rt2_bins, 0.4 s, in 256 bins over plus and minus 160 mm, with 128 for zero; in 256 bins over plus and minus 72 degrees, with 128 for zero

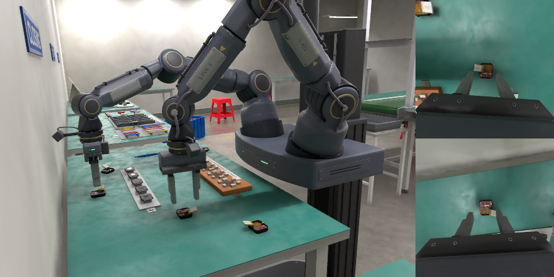R 667 -101 54, 0 0 -100, -5 -100 0, 49. L 470 143 54, -1 0 -100, 100 -8 -1, 49. Base. Camera 693 865 388, -36 -90 -24, -92 38 -4

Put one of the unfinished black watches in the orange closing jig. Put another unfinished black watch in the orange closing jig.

0 134 125 123 128 128 127 142 130 122 122 128 128 131 142 128 128 128
